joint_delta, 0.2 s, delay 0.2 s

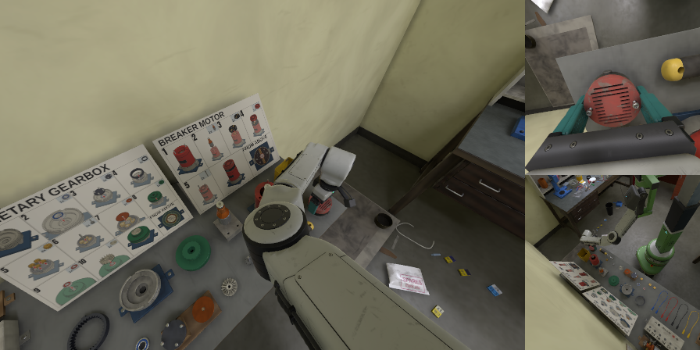R joints -34 61 95 67 -65 -74 -73, 848 -63 27, 0 0 -100, -58 82 0, 83. Torso joints 586. Base. Head -6 52. Camera 517 187 650, 61 -6 -79, -10 -99 0

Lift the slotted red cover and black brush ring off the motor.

R500500500501500500500511 B500500500
